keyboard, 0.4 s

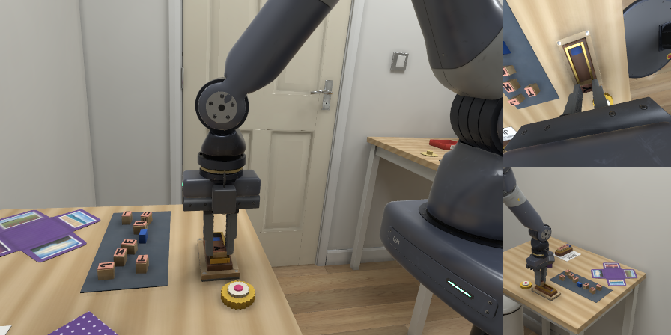R -34 275 458, 1 100 1, 98 -1 21, 21. Camera 322, 2 30 95, 100 -6 0

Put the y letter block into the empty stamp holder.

> w1 z11
